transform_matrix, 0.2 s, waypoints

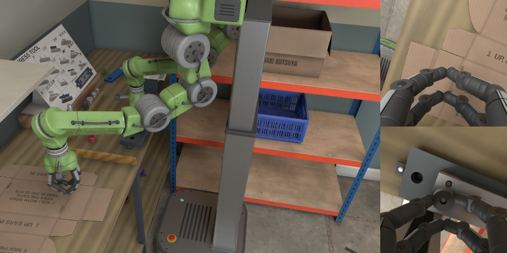R 319 -3 85, 0 0 -100, 40 -92 0, 21, tips 18 -18 146, 18 19 146, -18 5 142, -18 -5 142. L 400 467 150, 0 0 -100, 91 41 0, 0, tips 18 10 146, 18 -3 146, -18 -6 146, -18 7 146. Base. Camera -97 1131 985, 13 -78 -62, -98 -19 3
right matrix: 0.918 0.396 0.000 0.319 0.396 -0.918 0.001 -0.003 0.000 -0.001 -1.000 0.085; gripper: 0.021; thumb: 0.018 -0.018 0.146; index: 0.018 0.019 0.146; middle: -0.018 0.005 0.142; ring: -0.018 -0.005 0.142
left matrix: -0.406 0.914 -0.004 0.400 0.914 0.406 0.001 0.467 0.003 -0.003 -1.000 0.150; gripper: 0.000; thumb: 0.018 0.010 0.146; index: 0.018 -0.003 0.146; middle: -0.018 -0.006 0.146; ring: -0.018 0.007 0.146
base: 0.000 0.000 0.000

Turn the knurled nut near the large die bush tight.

right matrix: 0.908 0.420 -0.001 0.318 0.420 -0.908 0.000 -0.003 -0.001 -0.001 -1.000 0.085; gripper: 0.007; thumb: 0.018 -0.013 0.144; index: 0.018 0.011 0.143; middle: -0.018 0.000 0.140; ring: -0.018 0.000 0.140
left matrix: -0.406 0.914 -0.003 0.400 0.914 0.406 0.002 0.467 0.003 -0.002 -1.000 0.150; thumb: 0.018 0.008 0.146; index: 0.018 0.001 0.145; middle: -0.018 -0.004 0.145; ring: -0.018 0.004 0.145
